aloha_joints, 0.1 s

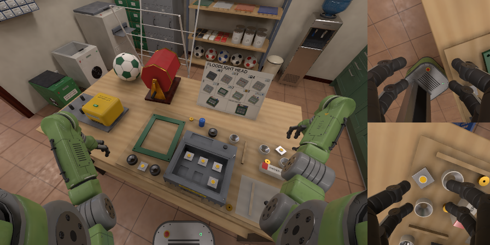R joints 41 24 45 35 132 131 -88, 493 -555 141, 0 0 -100, -100 2 0, 49, tips 19 -32 146, 18 32 146, -18 32 146, -18 -32 146. L joints 33 -26 82 56 122 146 -136, 406 402 146, 1 0 -100, 71 -70 1, 62, tips 18 39 147, 18 -39 146, -18 -39 147, -18 39 147. Torso joints 805. Base. Head 0 52. Camera 110 1 785, 62 0 -79, 0 -100 0
[0.568, -0.460, 1.437, 0.983, 2.124, 2.552, -2.370, 0.49, 0.018, 0.039, 0.147, 0.018, -0.039, 0.146, -0.018, -0.039, 0.147, -0.018, 0.039, 0.147, 0.720, 0.426, 0.783, 0.612, 2.312, 2.291, -1.538, 0.38, 0.019, -0.032, 0.146, 0.018, 0.032, 0.146, -0.018, 0.032, 0.146, -0.018, -0.032, 0.146, 0.805, 0.000, 0.000, 0.000, 0.002, 0.901]

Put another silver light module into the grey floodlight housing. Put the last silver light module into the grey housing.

[0.564, -0.459, 1.436, 0.982, 2.121, 2.552, -2.367, 0.49, 0.018, 0.040, 0.146, 0.018, -0.039, 0.146, -0.018, -0.039, 0.147, -0.018, 0.039, 0.146, 0.721, 0.432, 0.776, 0.611, 2.317, 2.286, -1.535, 0.38, 0.019, -0.033, 0.146, 0.018, 0.031, 0.146, -0.018, 0.032, 0.146, -0.018, -0.031, 0.146, 0.805, 0.000, 0.001, 0.027, 0.002, 0.901]
